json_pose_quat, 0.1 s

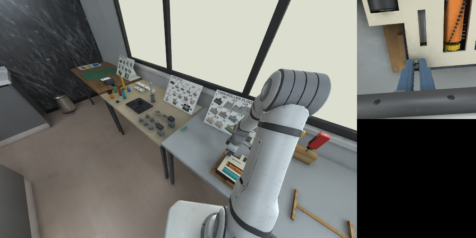R 471 -116 63, 0 0 -100, -82 57 0, 8. Base. Camera 7 160 735, 74 9 -66, 12 -99 0
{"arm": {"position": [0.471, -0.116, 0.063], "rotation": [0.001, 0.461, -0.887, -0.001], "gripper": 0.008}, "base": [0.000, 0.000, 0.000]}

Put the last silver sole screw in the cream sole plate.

{"arm": {"rotation": [-0.003, 0.461, -0.887, 0.001], "gripper": 0.015}}
